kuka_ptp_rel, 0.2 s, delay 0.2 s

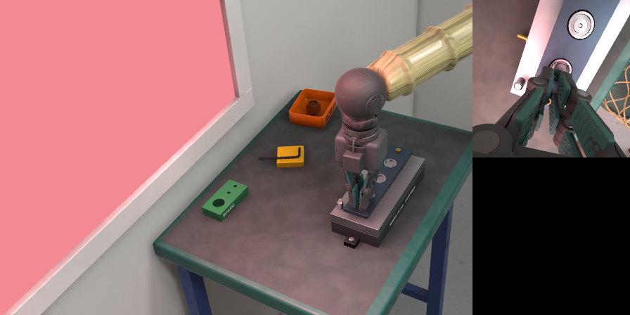R joints 117 21 76 99 114 83 -33, 686 75 889, 0 0 -100, -96 -29 0, 8. Torso joints 402. Camera 120 808 1746, 61 -48 -62, -69 -71 -13

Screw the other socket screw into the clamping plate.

PTP_REL {A1 2.59, A2 -0.86, A3 -2.97, A4 0.52, A5 2.35, A6 -2.47, A7 21.70}
GRIP(0.0)
